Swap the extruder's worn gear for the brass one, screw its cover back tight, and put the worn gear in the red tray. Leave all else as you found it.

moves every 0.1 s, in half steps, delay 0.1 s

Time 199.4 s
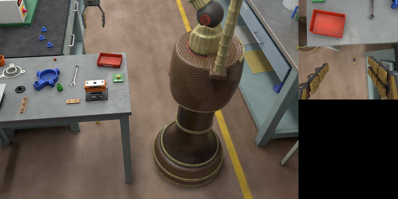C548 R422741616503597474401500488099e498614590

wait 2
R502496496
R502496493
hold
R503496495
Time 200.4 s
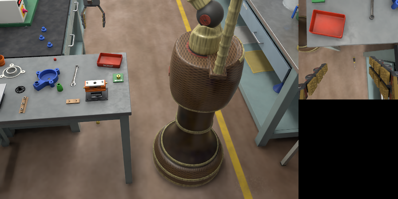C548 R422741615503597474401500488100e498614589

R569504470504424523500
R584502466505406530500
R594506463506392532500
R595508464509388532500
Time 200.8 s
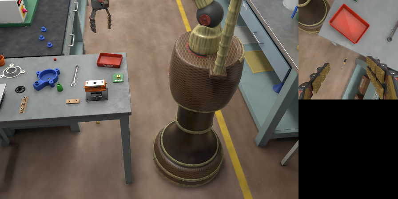C548 R436743610499597476424484437084e505605586

R594510463510388528500
R591510462510390528500
R590508464512392527500
R591508465513392528500
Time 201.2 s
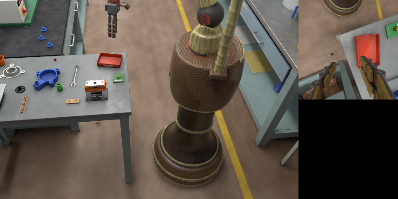C548 R455745603494598479493479403060e516596582

R590506464513392525500
R590508464515394524500
R576506470515408521500
R563506476513426515500
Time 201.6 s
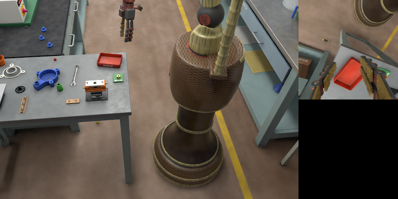C548 R472747596489598482563493422060e527591577

R538500483508452509500
hold
R503498497
R500498500502500499500
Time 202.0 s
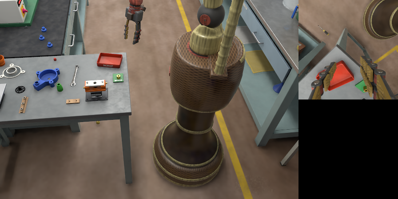C548 R479748593488598483582500443060e533589575

hold
R503496497500500500500
hold
hold
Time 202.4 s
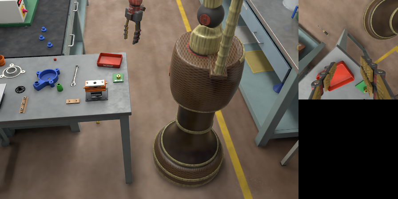C548 R479748593488598483582500443060e533589575

hold
hold
R501498502
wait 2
R502496499
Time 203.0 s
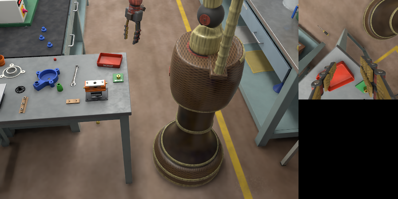C548 R479748594488598483582500443060e532589575

hold
hold
B500499501
B501496503
B502489508
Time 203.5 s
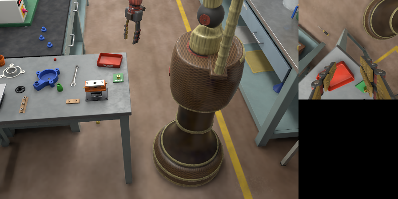C548 R479748594488598483582500443060e533589575

B504481513
B505473519
B507466524
B508460529
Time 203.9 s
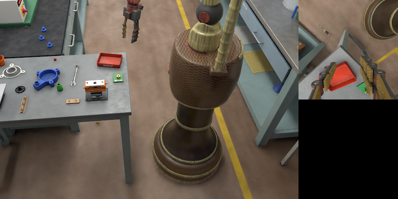C548 R476748597489598483584500446060e531589580

B509453533
B511447537
B512442541
B514438545
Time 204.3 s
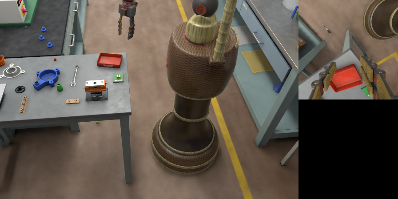C548 R469748606491598482589500454060e525589593

B515433548
B516429551
B516427552
B517425554
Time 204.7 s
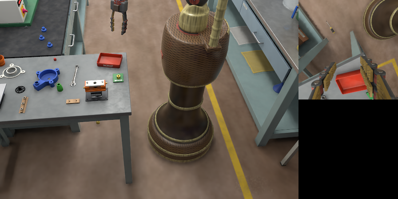C548 R457748617493598481594500467060e515589611

B517424555
B518423556
B517423555
B517424554
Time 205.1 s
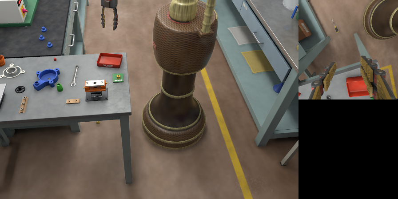C548 R442748628496598480598500482060e501589630

B517426553
B517428551
B515431549
B514435547
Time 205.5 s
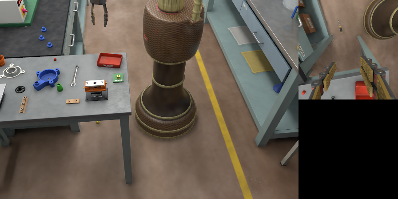C548 R426748636499598479600500496060e484589647

B513439544
B512444540
B510450535
B509457531
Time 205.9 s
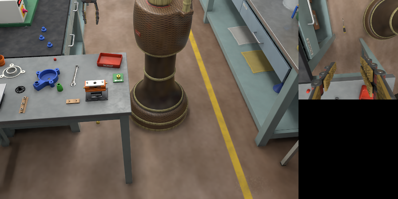C548 R413748641502598479600500508060e468589659

B508463526
B506470521
B504477516
B503485511
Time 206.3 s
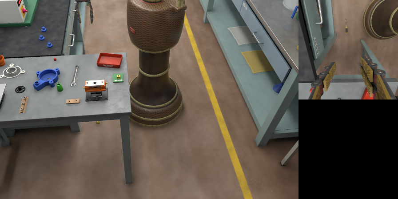C548 R404748643503598480599500515060e458589665

B502492506
hold
hold
hold
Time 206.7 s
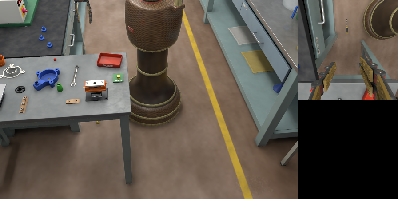C548 R403748643504598480599500517060e455589667

hold
hold
hold
hold
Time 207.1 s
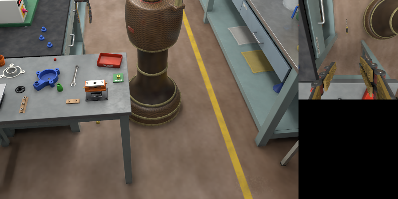C548 R403748643504598480599500517060e455589667

hold
R503498500
R503502500
R503510500e496516498
R503518500e497524497
R503526500e499534498
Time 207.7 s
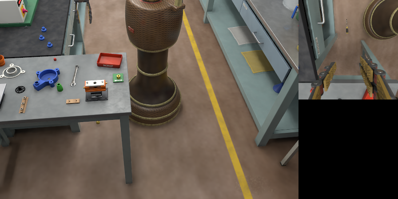C548 R403749643503598480599500517060e454590667

R503532500e497538497
R503542500e493546498
R503548500e490550498
R501548502e490552498
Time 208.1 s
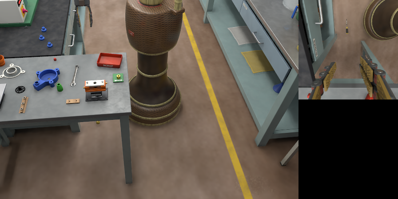C548 R403756643504598480599500517060e454597667

R501546502e493550498
R503542500e496548498
R503540500e497546497
R503540500e497546497
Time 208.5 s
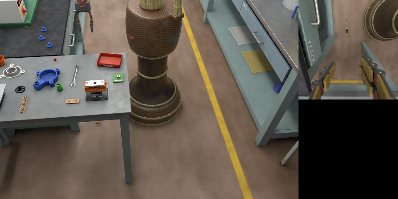C548 R403766643504598480599500517060e453607667

R503542500e496546498
R503540500e496546498
R503540500e495546497
R500536500e496542498
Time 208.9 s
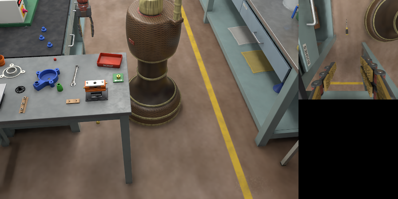C548 R403775643504598480599500517060e453616667

R503536500e496542498
R503536500e496542498
R503536500e496542498
R501536502e496542498
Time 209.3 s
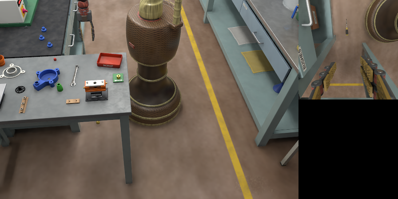C548 R403783643504598480599500517060e453624667

R501538502e496542498
R503536500e497542497
R503536500e497542497
R502536499e496542498
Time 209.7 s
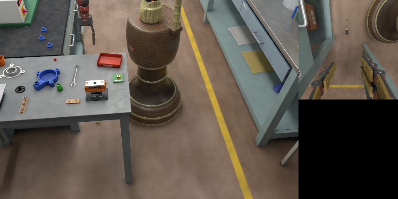C548 R403791643504598480599500517060e453632667

R503536500e496542498
R503536500e496540498
R503532500e499538498
R503534500e496540498
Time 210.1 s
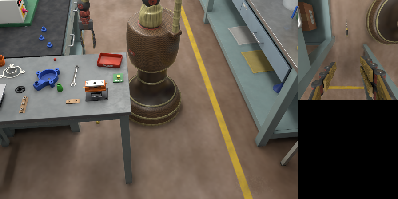C548 R403799643504598480599500517060e453640667

R501534502e496540498
R503536500e493540498
R503532500e496538498
R502532499e496538498
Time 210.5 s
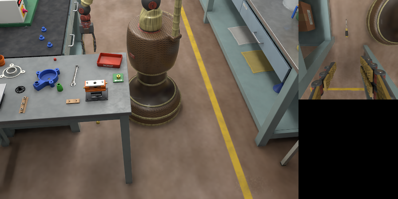C548 R403806643504598480599500517060e453647667

R501532502e497538500
R503532500e496538498
R503530500e496536498
R502528499e496534498
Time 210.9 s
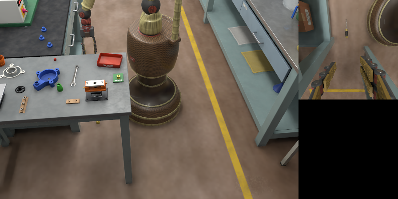C548 R403813643504598480599500517060e453654667

R500528500e496534498
R501530502e496534498
R503530500e496534498
R503528500e499534498
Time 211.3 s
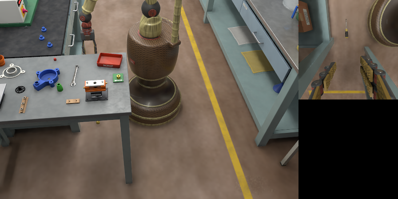C548 R403820643504598480599500517060e453661667

R502530499e499536498
R501532502e497538500
R501530502e499536498
R501520502e504530499
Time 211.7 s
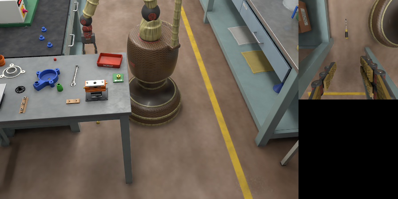C548 R403827643504598480599500517060e453667667

R502512499e504522499
Re502512499
hold
R501498502
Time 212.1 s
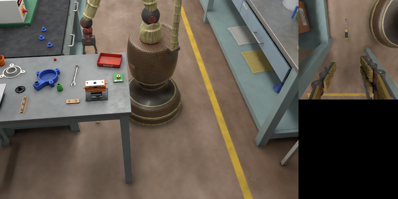C548 R403830643504598480599500517060e455672667

hold
hold
hold
R502522499500500500496
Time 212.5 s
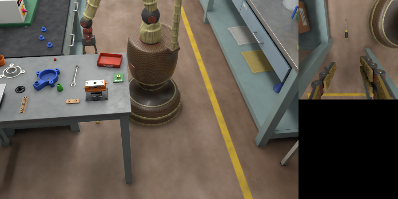C548 R403830643504598480599500517060e455672667

R500548494
R501582492
R497598490
R501610492
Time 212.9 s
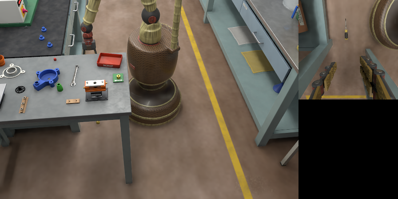C548 R403842642504598480599499517056e449678665

R499612490
R499614490
R499616490e446602483
R499616490
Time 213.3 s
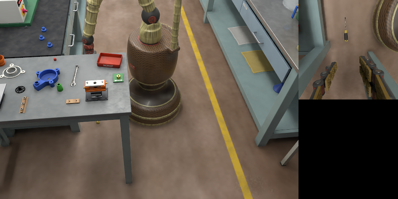C548 R402865640505598480599499517056e437695662

R497616490
R497612490
R498614488
R498614488
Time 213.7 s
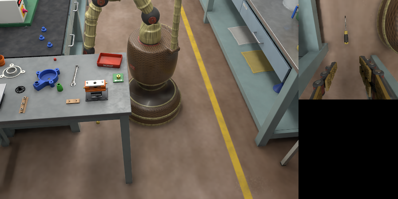C548 R402888638505598480599499517056e429716659

R498614488
R497614490
R498616488
R497614490
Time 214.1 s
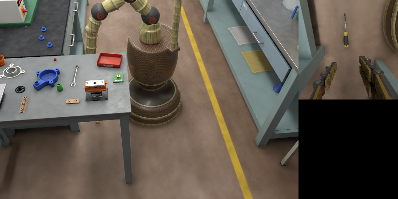C548 R402912636505598480599499517056e426739657

R498614488
R495614488
R495614488
R498616488
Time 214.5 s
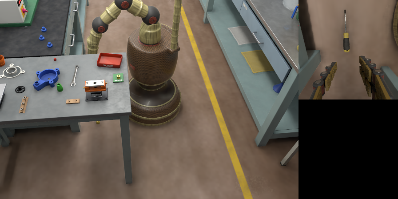C548 R402936633505598480599499517056e424763655

R495614488
R497612490
R497606490
R498590491
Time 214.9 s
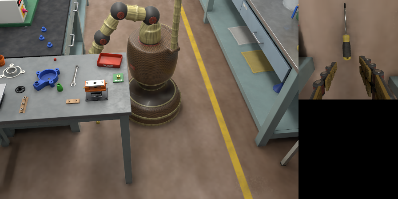C548 R402959631505598480599499517056e425787653

R496566493
R496534495
hold
R499498498
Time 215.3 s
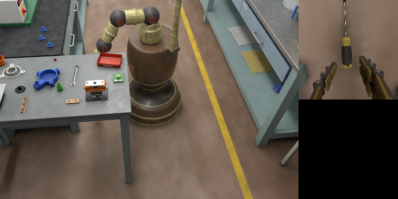C548 R402971630504598480599499517056e427802653

hold
hold
R500508503507500502494
R498520501513500502500
R498536501518500503500
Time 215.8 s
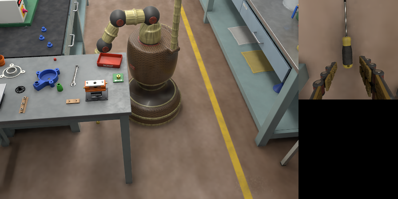C548 R401972630503598481599500517056e427803652

R497542500518502503500
R500538500514502504500
R500530500
R500524500
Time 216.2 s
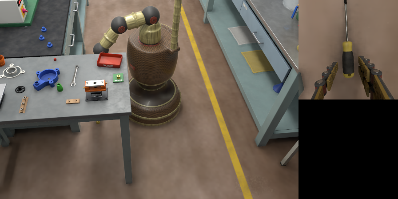C548 R401980631502600492599500516049e421808645

R500522500
R500518500
R500512500
R500504500
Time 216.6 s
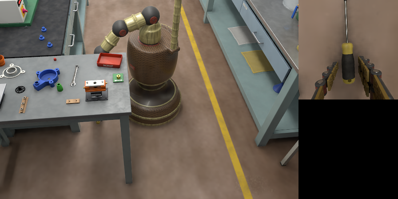C548 R401986631501600493599500516050e423814644

hold
hold
R500496500500500500460
R501496502500500500460
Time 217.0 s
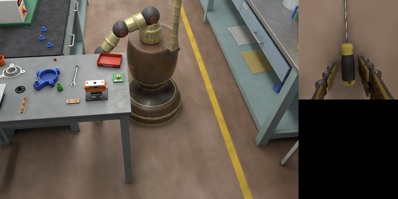C548 R401987631501600493599500516050e423815644

R501496502500500500460
hold
R500496500500500500460
R503496500500500500464
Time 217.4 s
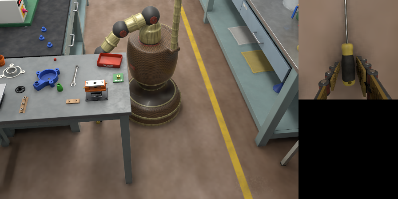C548 R401987631501600493599500516036e423815644

hold
hold
hold
hold
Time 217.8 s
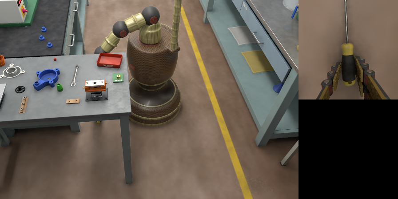C548 R401987631501600493599500516032e423815644

hold
hold
R501482502498502501500
R501466502497506500500e488470502
R500446503496512498500
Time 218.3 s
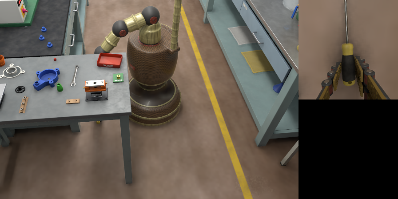C548 R401985631501600492599500515032e423814645

R502432506493518495500
R505416509489532493500
R505402512485546492500
R506392516483556489500
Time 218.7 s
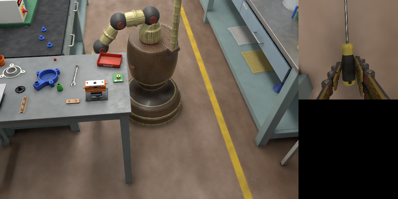C548 R401972631502599487600498498032e422802648

R506386516481560484500
R506384516486556483500
R506384513489550483500
R506384510496544485500
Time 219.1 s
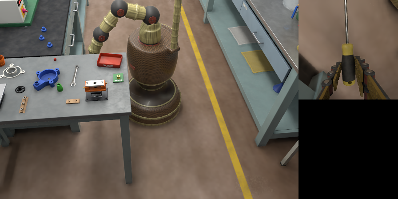C548 R401949634503597475591487460032e423782657

R506382508500538487500
R506380508501534489500
R506380508502532490500
R506382508502532490500
